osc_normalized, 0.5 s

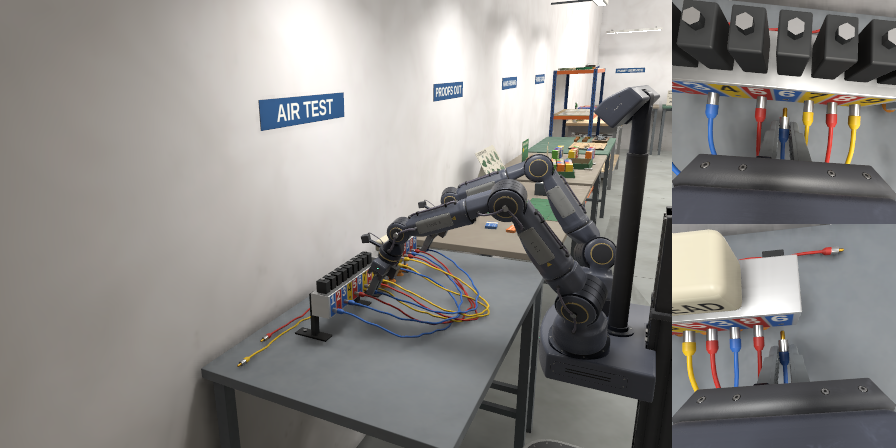R 639 -152 106, 42 1 -91, 1 -100 0, 13. L 638 297 108, 43 0 -90, 0 -100 0, 13. Base. Camera -42 1629 746, 50 -82 -27, -86 -51 -4

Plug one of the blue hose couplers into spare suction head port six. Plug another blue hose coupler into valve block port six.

[0.099, 0.004, 0.010, 0.000, 0.001, -0.013, 1.00, 0.110, 0.003, 0.001, -0.002, 0.007, -0.007, 1.00, 0.000, 0.000, 0.000]
